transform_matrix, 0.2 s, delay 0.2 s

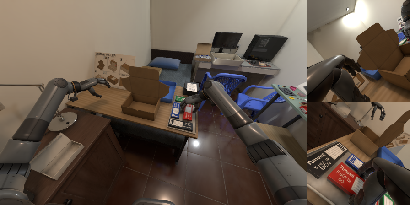R 647 -190 33, 0 0 -100, 17 98 0, 51, tips 17 13 124, 27 81 125, 6 81 125, -16 80 121. L 649 379 166, 43 -31 -85, -69 50 -53, 66, tips 17 -6 124, 27 -88 125, 6 -88 124, -16 -88 121. Base. Head 5 42. Camera 135 7 555, 74 7 -67, 9 -100 0
right matrix: -0.985 0.174 0.002 0.647 0.174 0.985 0.002 -0.190 -0.001 0.002 -1.000 0.033; gripper: 0.051; thumb: 0.017 0.013 0.124; index: 0.027 0.081 0.125; middle: 0.006 0.081 0.125; ring: -0.016 0.080 0.121
left matrix: -0.584 -0.686 0.433 0.649 -0.811 0.497 -0.307 0.379 -0.005 -0.531 -0.847 0.166; gripper: 0.066; thumb: 0.017 -0.006 0.124; index: 0.027 -0.088 0.125; middle: 0.006 -0.088 0.124; ring: -0.016 -0.088 0.121
base: 0.000 0.000 0.000
head: 0.089 0.732

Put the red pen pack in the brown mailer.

right matrix: -0.985 0.174 0.001 0.646 0.174 0.985 0.002 -0.190 -0.001 0.002 -1.000 0.079; gripper: 0.036; thumb: 0.017 0.026 0.123; index: 0.026 0.072 0.124; middle: 0.006 0.076 0.124; ring: -0.015 0.078 0.121
left matrix: -0.584 -0.686 0.434 0.648 -0.811 0.497 -0.307 0.379 -0.005 -0.532 -0.847 0.167; thumb: 0.017 -0.005 0.123
